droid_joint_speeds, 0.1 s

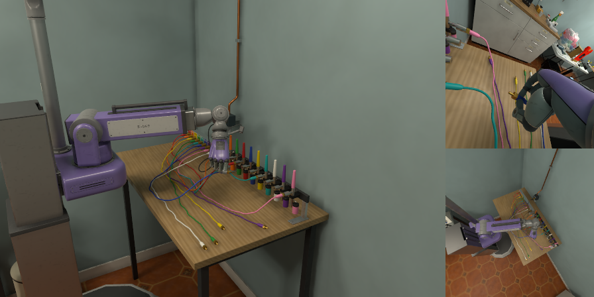R joints 22 93 16 -31 -97 96, 472 -274 147, 5 8 -100, -52 -85 -10, 0, tips 17 38 104, 19 57 103, 7 32 70, -8 28 64, -17 31 57. Torso joints 693. Base. Camera -190 -1332 742, 49 79 -36, 85 -53 0

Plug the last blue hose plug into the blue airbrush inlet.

[-0.40, -0.14, 0.035, 0.05, 0.40, -0.31, 1.00, 0.000, 0.000, 0.000, 0.000, 0.000, 0.000, 0.000, 0.000, 0.000, 0.000, 0.000, 0.000, 0.000, 0.000, 0.000, 0.000, 0.000, 0.000, 0.00]
